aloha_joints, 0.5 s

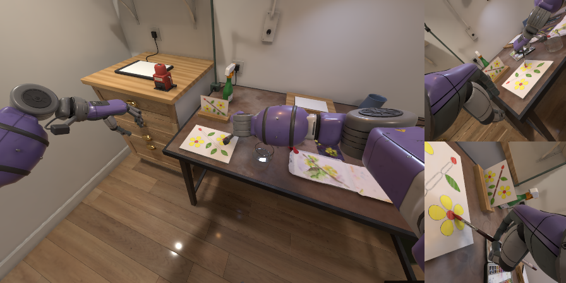R joints 98 46 -94 90 15 -67 57, 635 -303 65, 18 -53 -83, 98 7 16, 0, tips 17 37 106, 19 54 108, 6 45 63, -10 43 56. L joints 83 38 -39 80 89 -66 -39, 619 131 189, 13 -25 -96, -45 85 -28, 32, tips 15 -23 124, 21 -70 126, 4 -70 125, -13 -71 122. Torso joints 393. Base. Camera 176 -22 523, 66 -19 -72, -28 -96 0
[1.454, 0.655, -0.685, 1.399, 1.552, -1.145, -0.689, 0.33, 0.015, -0.023, 0.124, 0.021, -0.070, 0.126, 0.004, -0.070, 0.125, -0.013, -0.071, 0.122, 1.712, 0.811, -1.638, 1.575, 0.261, -1.164, 0.997, 0.00, 0.017, 0.037, 0.106, 0.019, 0.054, 0.108, 0.006, 0.045, 0.063, -0.010, 0.043, 0.056, 0.393, 0.000, 0.000, 0.000]

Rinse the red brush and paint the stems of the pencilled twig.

[1.454, 0.655, -0.685, 1.400, 1.552, -1.145, -0.689, 0.33, 0.015, -0.024, 0.124, 0.021, -0.070, 0.126, 0.004, -0.070, 0.125, -0.013, -0.071, 0.122, 1.728, 0.833, -1.654, 1.625, 0.264, -1.188, 1.010, 0.00, 0.018, 0.048, 0.101, 0.022, 0.041, 0.097, 0.006, 0.045, 0.063, -0.010, 0.043, 0.056, 0.393, 0.000, 0.000, 0.000]
